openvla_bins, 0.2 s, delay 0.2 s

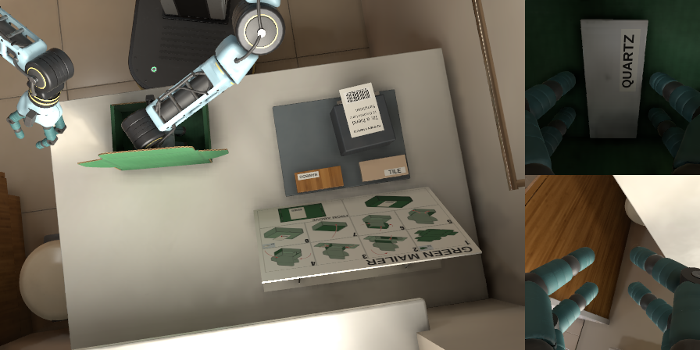R -504 -93 1241, -44 49 75, 86 48 19, 29, tips 18 -23 131, 19 23 131, -19 23 131, -19 -22 131. L -237 -77 1333, -1 5 100, 100 -9 1, 62, tips 19 39 131, 19 -39 131, -19 -44 131, -19 43 131. Base. Camera 2134, 0 -12 -99

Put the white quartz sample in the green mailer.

128 128 128 128 128 128 66 128 128 128 128 128 128 128 128 128 128 128 128 129 121 97 128 128 128 144 128 128 128 128 128 128 128 128 128 128 127 128 128 128 128
